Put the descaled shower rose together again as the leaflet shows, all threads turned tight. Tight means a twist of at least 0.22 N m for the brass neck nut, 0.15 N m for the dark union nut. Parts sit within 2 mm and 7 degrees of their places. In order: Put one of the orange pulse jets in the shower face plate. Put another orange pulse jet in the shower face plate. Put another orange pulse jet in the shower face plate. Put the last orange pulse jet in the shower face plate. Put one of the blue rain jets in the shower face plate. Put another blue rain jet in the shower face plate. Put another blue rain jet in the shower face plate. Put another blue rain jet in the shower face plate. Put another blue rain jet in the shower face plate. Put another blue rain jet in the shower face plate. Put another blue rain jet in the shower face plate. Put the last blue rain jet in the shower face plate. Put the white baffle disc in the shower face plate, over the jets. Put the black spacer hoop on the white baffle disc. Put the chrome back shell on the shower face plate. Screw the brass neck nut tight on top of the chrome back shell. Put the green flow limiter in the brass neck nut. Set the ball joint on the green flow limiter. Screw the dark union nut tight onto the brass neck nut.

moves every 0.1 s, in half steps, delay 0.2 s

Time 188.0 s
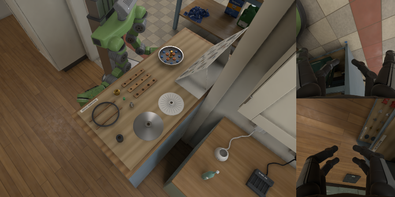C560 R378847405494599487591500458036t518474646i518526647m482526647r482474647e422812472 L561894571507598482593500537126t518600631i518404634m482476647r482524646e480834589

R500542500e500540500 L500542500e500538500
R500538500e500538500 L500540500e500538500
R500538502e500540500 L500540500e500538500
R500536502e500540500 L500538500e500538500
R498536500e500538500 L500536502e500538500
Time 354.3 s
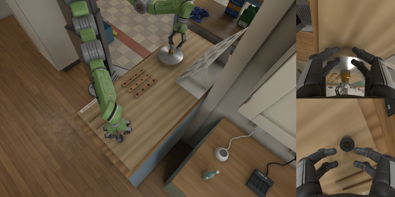C560 R461726330500600500404500471038t518472630i518527631m482527630r482473630e434654402 L546724490483590461592500460030t518523646i518477647m482477646r482523646e487685544

L493504523 B507490500
L493504519 B506493500
L494506515r500502500 B504495500
hold
L497506506
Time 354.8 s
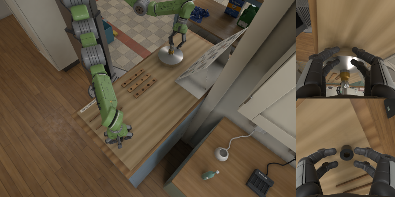C560 R463726324500600500404500471038t518472630i518527631m482527630r482473630e435654396 L546724490483591461592500460030t518523646i518477647m482476647r482522647e486686540

hold
hold
hold
hold
R497510504t500505500i500495500m500495500r500505500 L500502502500500500500
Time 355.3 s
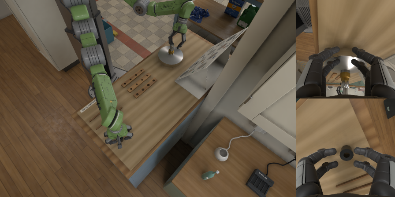C560 R463726324500600500404500471038t518472630i518527631m482527630r482473630e435654396 L546724490483590461592500460030t518523646i518477647m482478647r482524646e486686540

R495524505 L500504502r500500501
R495530505i500495500m500495500r500505500
R497526504t500502500i500495500m500495500r500505500
R497516504t500502500i500495500m500495500r500505500
Rt500503500i500495500m500495500r500505500
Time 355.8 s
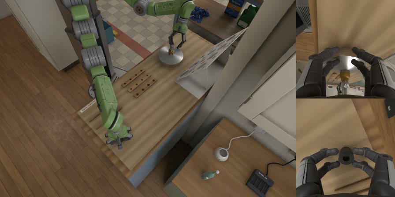C560 R462731324500600500404500471028t518477630i518522631m482522630r482478630e435655396 L546724490483590460592500460030t518523646i518477647m482477647r482523647e486686540

Rt500503500i500495500m500495500r500505500
Rt500504500i500499500m500495500r500499500 Lr500500499
Rt500504500m500501500r500499500
Rt500501499i500496498m500496498r500505498
Rt500506496i500488494m500489494r500512494
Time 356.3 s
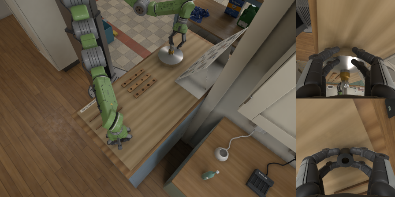C560 R462732324500600500404500471020t518481631i518517631m482517631r482481631e435656396 L546724490483590460592500460030t518523646i518477647m482477647r482523647e486686540

R500496502t500508495i500483491m500483491r500516492 Lr500500501
R500488502m500484491
R499476504
R504462513500498500500 Lm500500499
R512454528500494500500 Lm500501500
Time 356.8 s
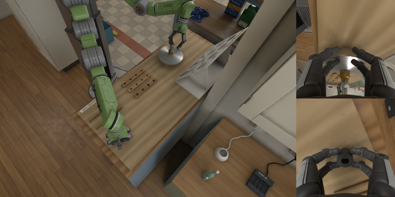C560 R462731324500600500404500471020t518481631i518517631m482517631r482482631e435656396 L546724490483590461592500460030t518523646i518477647m482477647r482523647e486686540

R526460556500488500500t500510494i500483490m500483490r500518490
R540472585500482500500t500512493i500481489m500481489r500520489
R552476604500476500500t500513492i500479487m500479487r500522487
R558478613502474500500
R560478618502470502500
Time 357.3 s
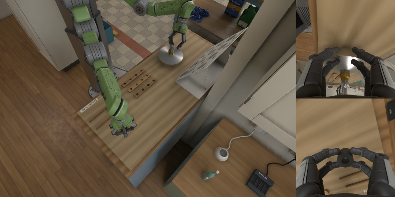C560 R469722337501600499408500461020t518481631i518517631m482517631r482482631e435659406 L546724490483590461592500460030t518523646i518477647m482477647r482523647e486686540

R558478617502468502500
R558478617502466500500 Lr500501500
R560480618502464500500
R560480618502462500500
R558480615502462500500
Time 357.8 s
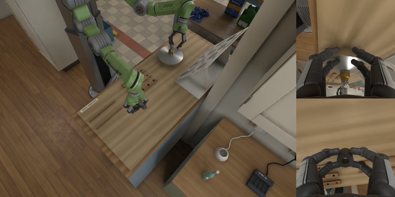C560 R484717367500600499422499437020t518481631i518517631m482517631r482482631e437663426 L546724490483590460592500460030t518523646i518477647m482477647r482523647e486686540

R560478616502462500500
R560478618502462500500
R560478618502462500500
R558480615502462500500
R558480615502462500500
